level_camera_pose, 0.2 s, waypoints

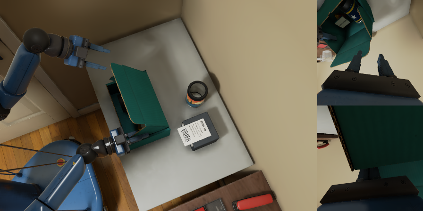R -47 1159 267, 93 10 36, -36 -1 93, 7. L -182 968 480, 79 61 3, 24 -36 90, 47. Base. Camera 1301, 0 95 31, 100 0 0
R488790317593510536464499593007 L455742370579561503524464590047 B500500500

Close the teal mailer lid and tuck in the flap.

R489790317593510535464500593006 L461733371575565486551458575047
